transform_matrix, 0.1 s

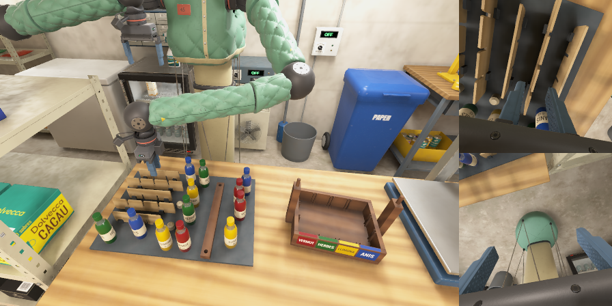R 488 -98 398, 0 0 -100, 0 -100 0, 110. L 757 -2 115, -1 0 -100, -99 -12 1, 30. Base. Camera 1276 359 643, -77 -14 -62, -18 98 -1
right matrix: 1.000 0.000 -0.002 0.488 0.000 -1.000 0.000 -0.098 -0.002 0.000 -1.000 0.398; gripper: 0.110
left matrix: 0.119 -0.993 -0.006 0.757 -0.993 -0.119 0.000 -0.002 -0.001 0.006 -1.000 0.115; gripper: 0.030
base: 0.000 0.000 0.000

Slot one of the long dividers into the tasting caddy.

right matrix: 1.000 0.000 -0.002 0.488 0.000 -1.000 -0.001 -0.098 -0.002 0.001 -1.000 0.398
left matrix: 0.075 -0.997 0.002 0.760 -0.997 -0.075 0.001 -0.021 -0.001 -0.002 -1.000 0.108
